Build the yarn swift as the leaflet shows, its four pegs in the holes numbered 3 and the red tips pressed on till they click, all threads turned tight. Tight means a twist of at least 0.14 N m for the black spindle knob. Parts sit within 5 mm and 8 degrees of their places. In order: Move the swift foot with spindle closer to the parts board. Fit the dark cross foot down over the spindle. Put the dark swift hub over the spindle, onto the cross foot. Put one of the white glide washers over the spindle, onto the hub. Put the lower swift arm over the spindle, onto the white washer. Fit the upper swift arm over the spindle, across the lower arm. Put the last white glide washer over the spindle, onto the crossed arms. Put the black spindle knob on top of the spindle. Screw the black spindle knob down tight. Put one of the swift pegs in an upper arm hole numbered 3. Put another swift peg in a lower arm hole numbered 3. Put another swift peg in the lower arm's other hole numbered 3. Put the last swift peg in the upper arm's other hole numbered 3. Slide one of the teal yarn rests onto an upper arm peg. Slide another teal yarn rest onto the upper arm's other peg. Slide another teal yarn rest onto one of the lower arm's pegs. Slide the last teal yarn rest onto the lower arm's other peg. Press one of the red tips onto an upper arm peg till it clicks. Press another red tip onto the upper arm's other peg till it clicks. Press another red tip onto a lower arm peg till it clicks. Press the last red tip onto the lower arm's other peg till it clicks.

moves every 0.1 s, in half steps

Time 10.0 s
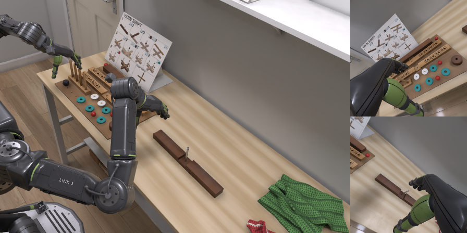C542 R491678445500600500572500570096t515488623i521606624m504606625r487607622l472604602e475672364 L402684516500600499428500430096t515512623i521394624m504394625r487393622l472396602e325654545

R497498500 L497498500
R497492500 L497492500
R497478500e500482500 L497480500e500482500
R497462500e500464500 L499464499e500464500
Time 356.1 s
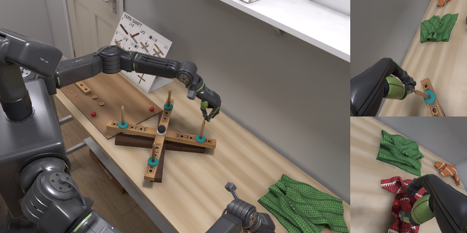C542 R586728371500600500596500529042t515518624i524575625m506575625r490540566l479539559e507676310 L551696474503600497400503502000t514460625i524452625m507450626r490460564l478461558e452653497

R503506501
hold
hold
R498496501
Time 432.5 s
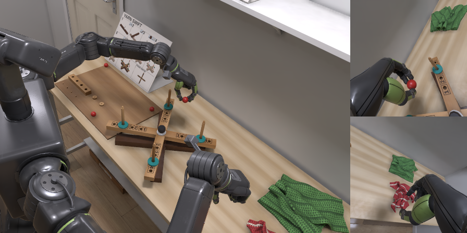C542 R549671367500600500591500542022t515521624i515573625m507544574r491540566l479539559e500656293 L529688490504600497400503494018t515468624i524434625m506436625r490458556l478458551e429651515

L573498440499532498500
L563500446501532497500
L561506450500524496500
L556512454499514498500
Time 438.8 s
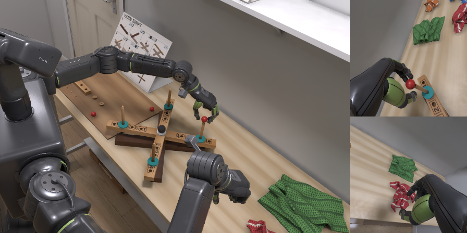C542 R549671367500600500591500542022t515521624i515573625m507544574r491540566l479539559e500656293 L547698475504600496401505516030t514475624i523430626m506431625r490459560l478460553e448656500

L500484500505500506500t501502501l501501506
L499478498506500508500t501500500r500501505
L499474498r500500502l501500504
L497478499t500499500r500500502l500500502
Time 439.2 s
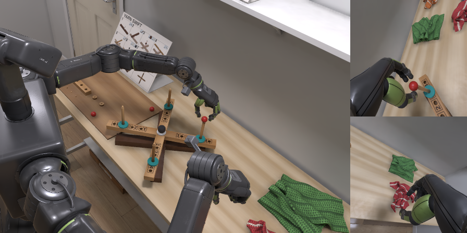C542 R549671367500600500591500542022t515521624i515573625m507544574r491540566l479539559e500656293 L547694475500600499401500516030t515476624i523430626m506430625r490460565l479461558e450653498

L496488500
Ll500500501
hold
L498498501t500489500i500507500m500511500
hold
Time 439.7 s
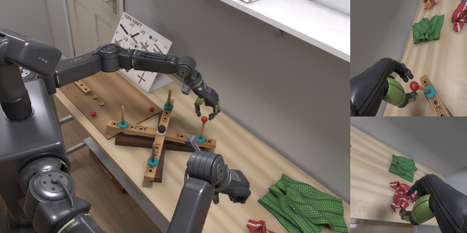C542 R549671367500600500591500542022t515521624i515573625m507544574r491540566l479539559e500656293 L547693475500600499401500516027t515474624i524431626m506432626r490460566l479461560e450652498

Lt500493500i500507500m500505500
Lt500496500i500507500m500504500
Lt501493497i500506498m500504498r500500499l500500499
Lt500498500i500503499m500503500r500500501l500501500
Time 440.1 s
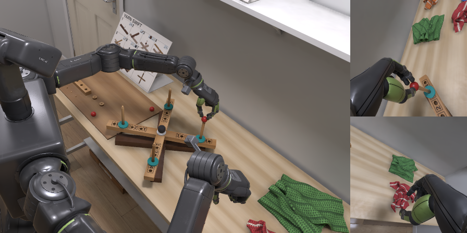C542 R549671367500600500591500542022t515521624i515573625m507544574r491540566l479539559e500656293 L547693475500600499401500516009t515465624i524441626m506441625r490460566l479461559e450652498

Lt501491497i499506498m500505498r500500499l500500499
Lt499503502i500499501m500499501r500500501l500500501
Lt500496499i500502500m500503499r500500499l500500499
Lt499505502i501497501m500498501r500500501l500500501
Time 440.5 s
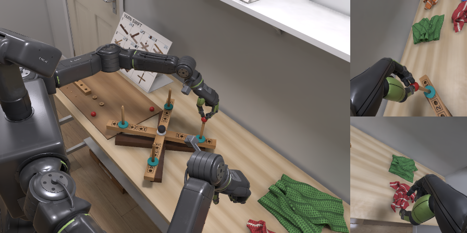C542 R549671367500600500591500542022t515521624i515573625m507544574r491540566l479539559e500656293 L547693475500600499401500516003t515462624i523443625m506443625r490460566l478461559e450652498

hold
hold
Lt500502500
L496502500m500499500
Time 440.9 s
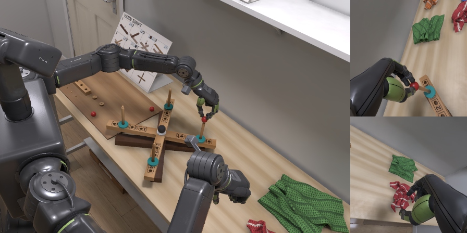C542 R549671367500600500591500542022t515521624i515573625m507544574r491540566l479539559e500656293 L547693475500600499401500516007t515464625i524442625m506442625r490460566l478461560e450652498

L497504499502500499500
L498504501
L500504500
L500508500
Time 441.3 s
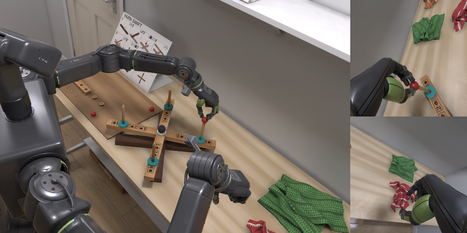C542 R549671367500600500591500542022t515521624i515573625m507544574r491540566l479539559e500656293 L548695475500600500401500516008t515465624i524442625m506442625r490460566l478461560e451653498

L500510500
L500510500
L500508500
L498508501
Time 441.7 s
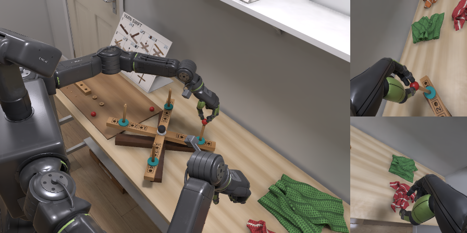C542 R549671367500600500591500542022t515521624i515573625m507544574r491540566l479539559e500656293 L548697474500600500401500516008t515465624i524441625m506442625r490460566l478461560e451654497

L498508501
L498506501
L498506501
L496508502
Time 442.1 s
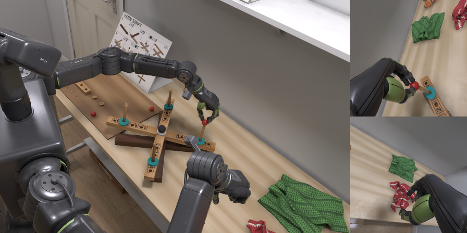C542 R549671367500600500591500542022t515521624i515573625m507544574r491540566l479539559e500656293 L549698475501600500401501516008t515465624i524441625m506442625r490460566l478461560e451655497

L496508500i499501500
L496510500m501500501
L496512502
L496514502
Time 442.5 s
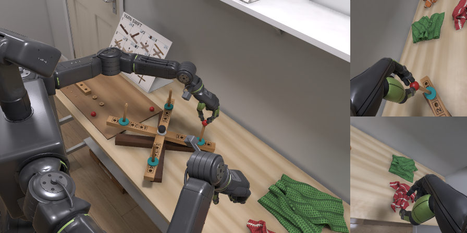C542 R549671367500600500591500542022t515521624i515573625m507544574r491540566l479539559e500656293 L549699475501600500401501516009t515465624i523442626m507441626r490460566l478461560e451655497

L496514500
L496516500m500501500
L495518503
L495520503t501499500m499501499
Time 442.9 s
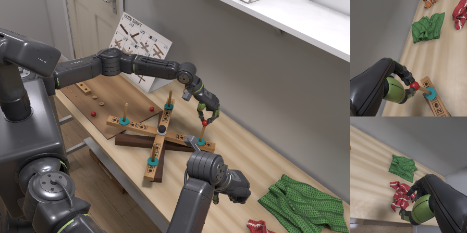C542 R549671367500600500591500542022t515521624i515573625m507544574r491540566l479539559e500656293 L549699474502600500401502516009t515466624i523442625m507441626r490460566l478461560e451655497

L495522503
L498498501500500500500t501498501m499502499
L496496502i500501500m500503499
Lt501496500
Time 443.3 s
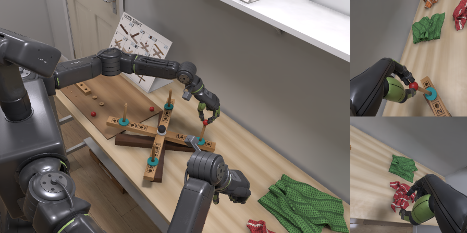C542 R549671367500600500591500542022t515521624i515573625m507544574r491540566l479539559e500656293 L549699474502600500401502516012t515467625i523441626m506440626r490460566l478461560e451655497

Lt501495499m500504498
Li500502499
Lt501495498
Lm500505498
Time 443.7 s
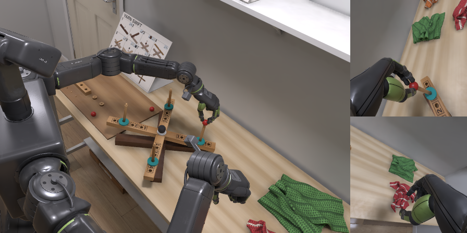C542 R549671367500600500591500542022t515521624i515573625m507544574r491540566l479539559e500656293 L549699475502600500401502516011t515467626i524441626m506440626r490460566l478461560e451655497

L494502501499500503500t501489497i500503499
L494504501t501487497i499504499r500500498l501500498
L494506501t501488497
L496510500r500500497
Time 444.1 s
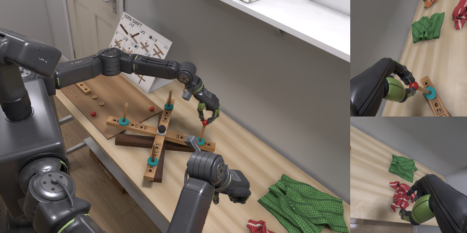C542 R549671367500600500591500542022t515521624i515573625m507544574r491540566l479539559e500656293 L549699475501600500401501516010t515465625i524441626m506439626r490460565l479461559e451655497

L496514500t501490497m500507497l500500499
L496516500
L494518501
L495520503
